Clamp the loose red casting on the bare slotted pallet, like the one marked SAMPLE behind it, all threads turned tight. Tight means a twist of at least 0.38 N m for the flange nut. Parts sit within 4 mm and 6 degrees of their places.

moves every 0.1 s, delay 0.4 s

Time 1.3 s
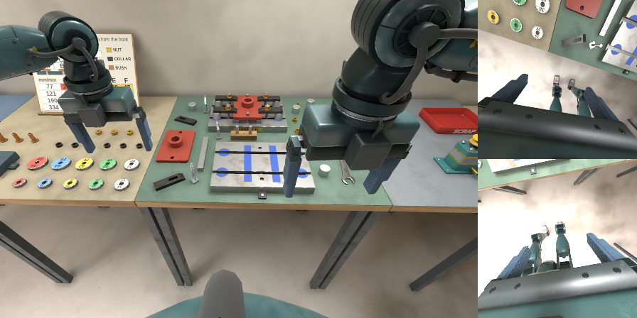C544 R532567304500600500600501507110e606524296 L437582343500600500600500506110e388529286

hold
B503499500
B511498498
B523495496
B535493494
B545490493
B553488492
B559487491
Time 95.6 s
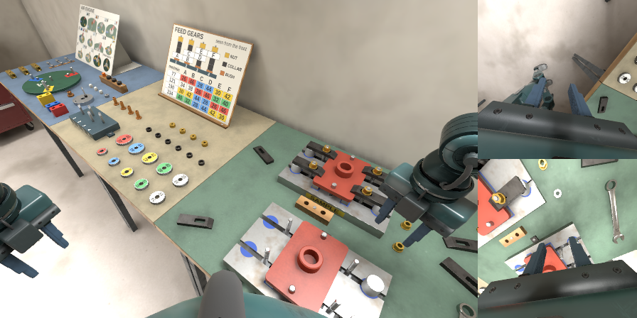C544 R572602308499600500556501417045e631542261 L417602294500600500543500591045e365541239

R547515522500519499500
R547515522500519499500
R546515522501519499500
R546515522501519499500
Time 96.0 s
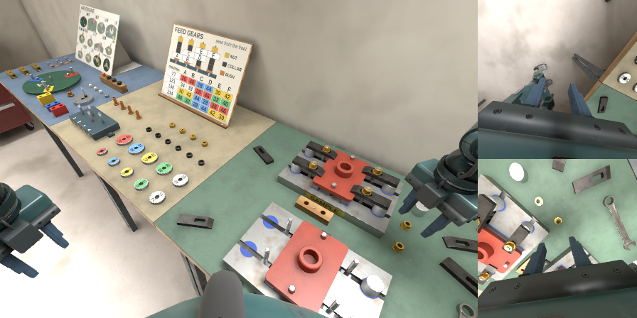C544 R591609317498600500530500405045e632542255 L417602294500600500543500591045e365541239

R546515522500519500500
R546515522500519500500
R546515522501519499500
R545514521501519499505e492506523
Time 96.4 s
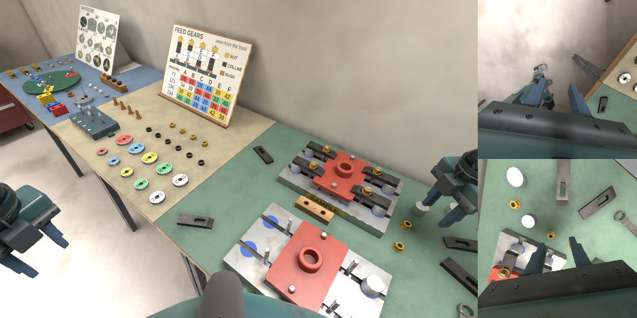C544 R611615327499600500502500400045e632543256 L417602294500600500543500591045e365541239

R538512518500516500500e491506524
R528509515500512500500e491506521
R515505509501506499500
R505501503501502499500
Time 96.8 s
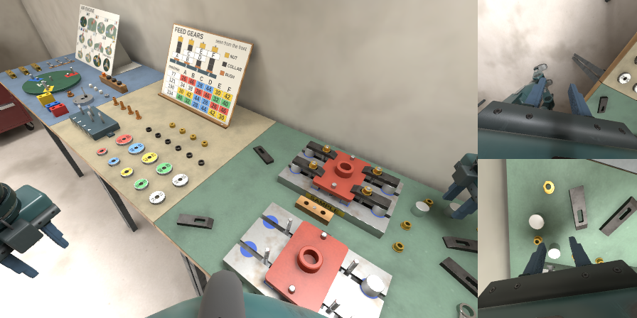C544 R631622337499600500474500403045e630546263 L417602294500600500543500591045e365541239

hold
hold
hold
hold
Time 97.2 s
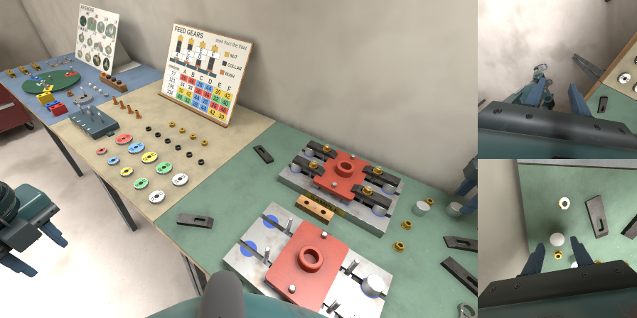C544 R641624342499600501460500408050e627548271 L417601294500600500543500591045e365541239

hold
R500506500
R500513500
R500518500
R500518500
R500515499
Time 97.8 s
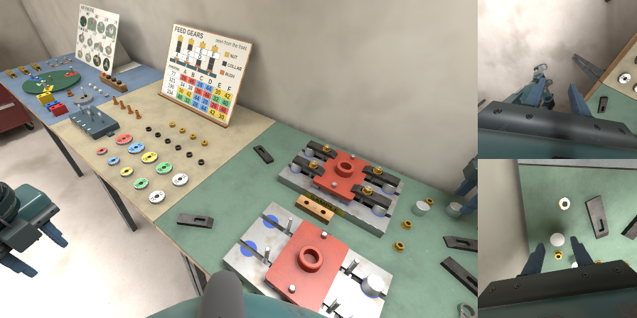C544 R641624342499600501460501408050e627548271 L417601294500600500543500591045e365541239

R500511500
hold
hold
R500500500
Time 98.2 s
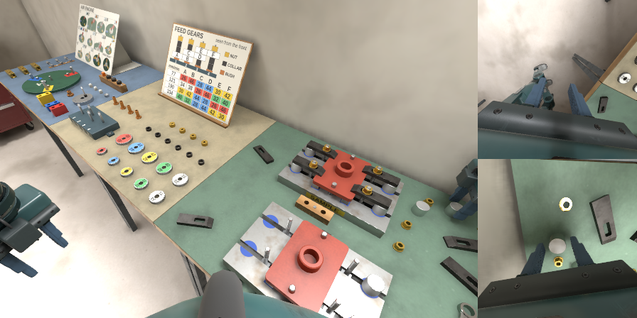C544 R641632342499600501460501408050e626550272 L417601294500600500543500591045e365541239

R500500500500500500469
hold
hold
hold
hold
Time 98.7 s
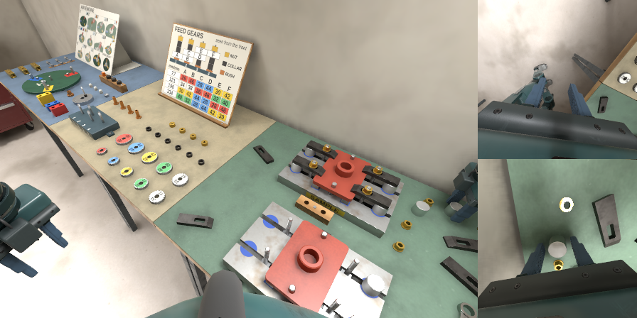C544 R641634342499600501460501408050e625551273 L417601294500600500543500591045e365541239

hold
hold
hold
R500489500
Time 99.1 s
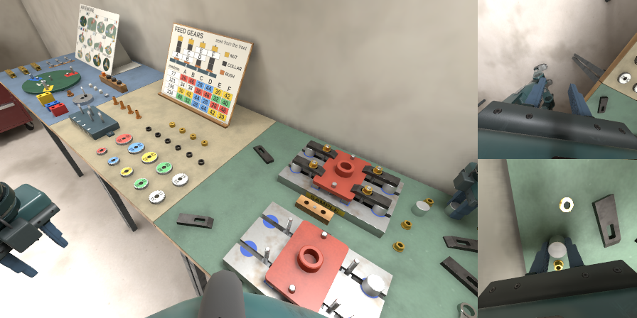C544 R641634342499600501460501408030e625551273 L417601294500600500543500591045e365541239

R498478500
R489470499
R476469498
R463472497
R454477496
R449481496
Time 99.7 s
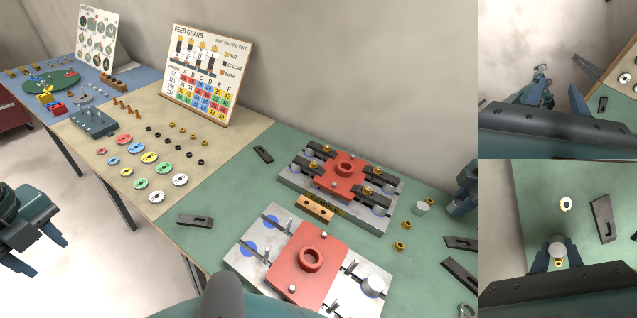C544 R641629342499600501460501408030e626549272 L417601294500600500543500591045e365541239

R447484495
R447485495
R447486495
R446487496e496498510
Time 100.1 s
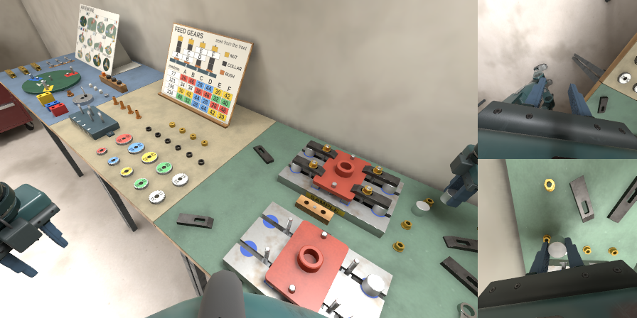C544 R627618340500600501460501408030e629545267 L417601294500600500543500591045e365541239

R446488496e494497515
R446489496e492498518
R447490495e490499521
R447490495e487501524
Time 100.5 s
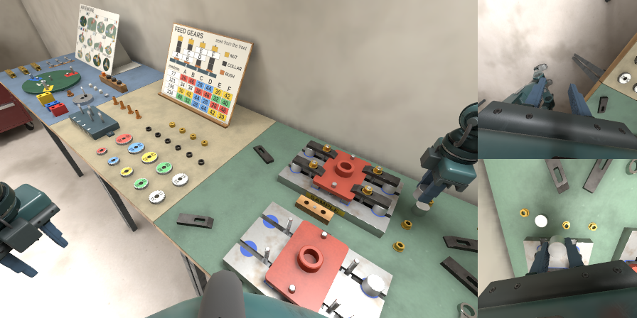C544 R607612338500600501460501408030e629544267 L417601294500600500543500591045e365541239

R446491495e485502526
R445492495
R445493495
R445495495
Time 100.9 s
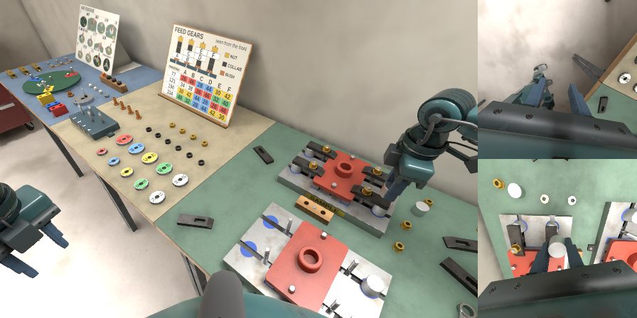C544 R582607335500600501461500408030e625544274 L417602294500600500543500591045e365541239

R445498495
R446502495
R446506495e466503530
R448514496
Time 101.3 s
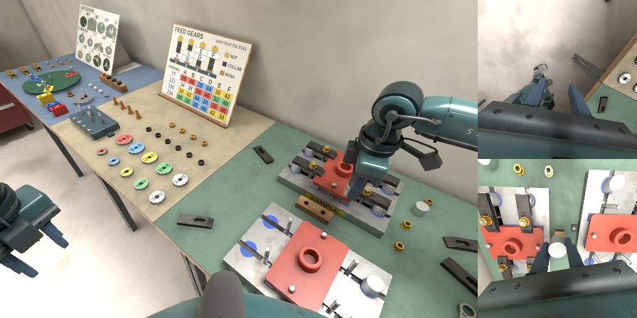C544 R558603333500600500461500408030e618545286 L417602294500600500543500591045e365541239

R451521496
R461532496
R473539497
R487535498
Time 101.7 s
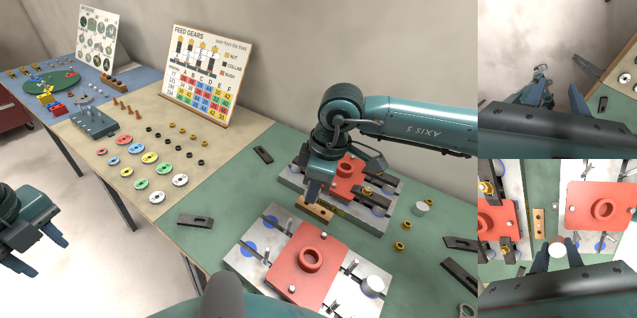C544 R535604330500600500461499408030e604547299 L417601294500600500543500591045e365541239

R496525500
R499512500
R500504500
hold
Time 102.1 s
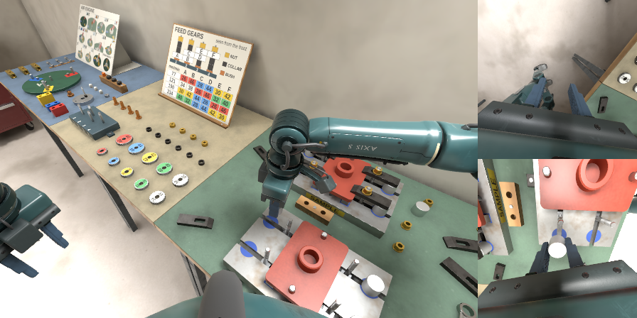C544 R520614329500600499460499408030e590554307 L417602294500600500543500591045e365541239

hold
hold
hold
hold
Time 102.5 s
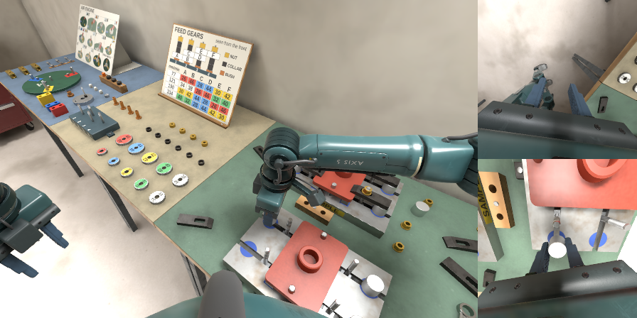C544 R517623328499600500461499408030e589557307 L417602294500600500543500591045e365541239

R501504500
R502508500
R502509500
R501507500
R500504500
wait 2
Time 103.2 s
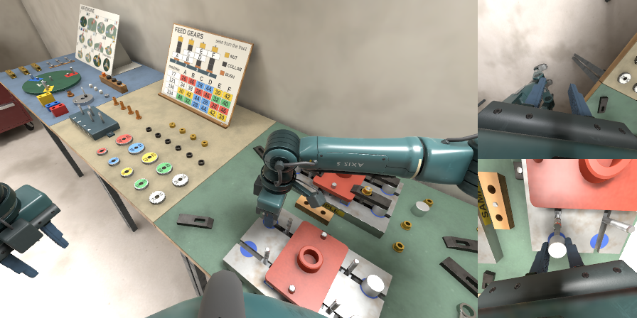C544 R518625328499600500460499408030e589558307 L417602294500600500543500591045e365541239

R500501500500500500515
hold
hold
hold
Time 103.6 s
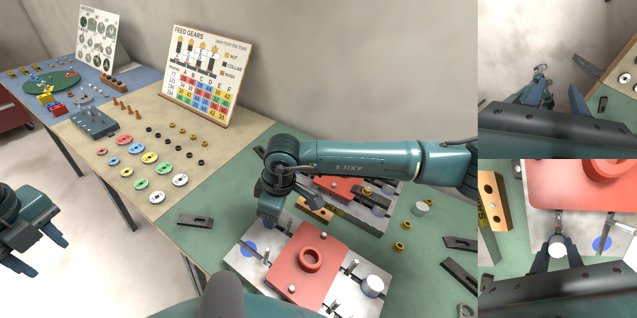C544 R518627328499600500460499408030e589558306 L417602294500600500543500591045e365541239

R500493500
R500482500
R503470500500500500505
R509463501
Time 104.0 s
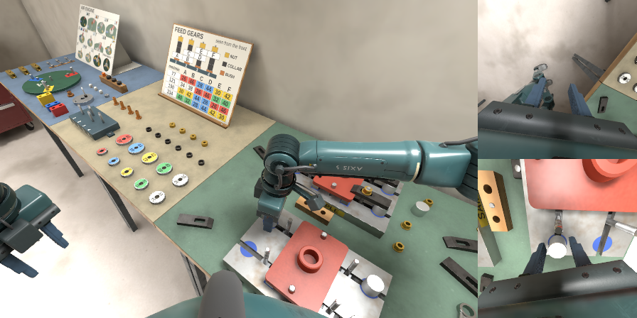C544 R518627328499600500460499408045e589559306 L417602294500600500543500591045e365541239

R522463503
R538469505
R550478506
R555487507
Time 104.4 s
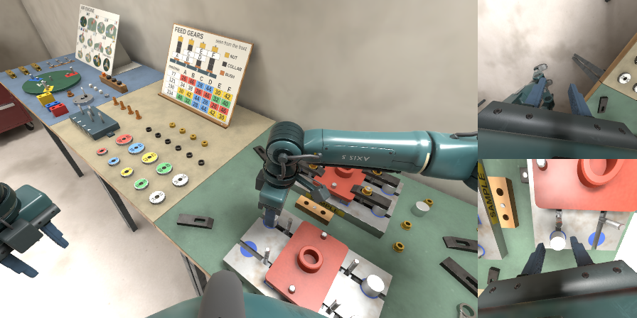C544 R519618328499600500461499408050e590555306 L417602294500600500543500591045e365541239

R556495507
R557500507
R557504507e529492469
R557506507e525495469
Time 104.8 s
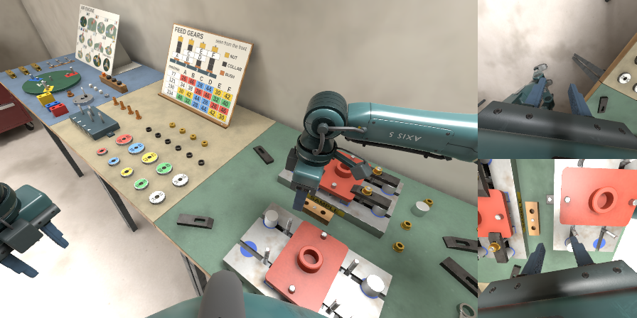C544 R536606331499600500461500408050e602548301 L417602294500600500543500591045e365541239

R557506507e521496471
R557508506
R556510506
R556510507
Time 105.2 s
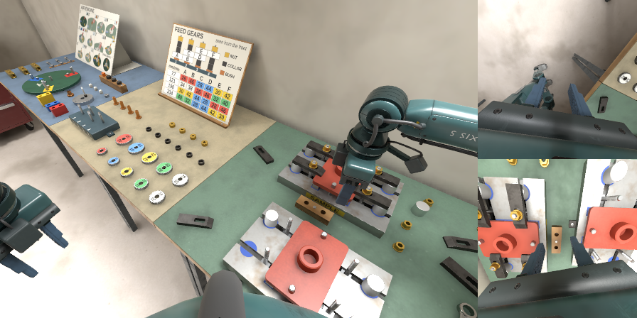C544 R557606334499600500461500408050e616545287 L417601294500600500543500591045e365541239

R556511507
R555512507
R554516506
R553519506
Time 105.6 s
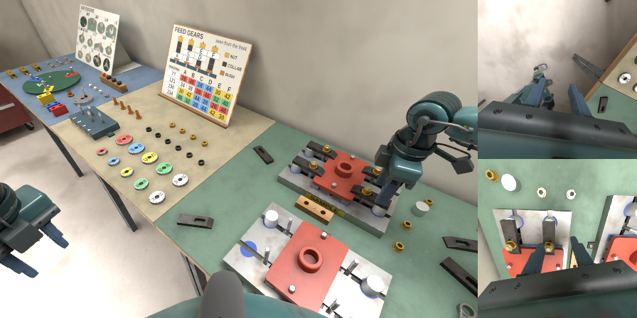C544 R584610337499600500461500408050e624545276 L417602294500600500543500591045e365541239

R546522505
R532524504
R518520503
R507510501
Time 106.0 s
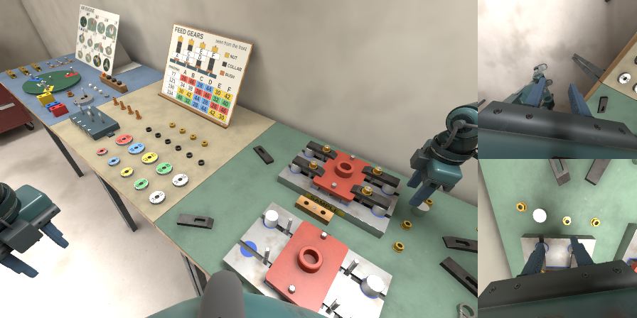C544 R607616341499600500460500408050e627545270 L417602294500600500543500591045e365541239

hold
hold
hold
hold
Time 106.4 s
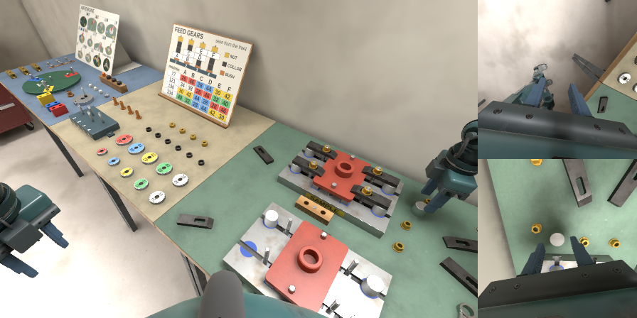C544 R619625342499600500460500408050e627548270 L417602294500600500543500591045e365541239

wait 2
R499507500
R499514500
R500518499
R500518499
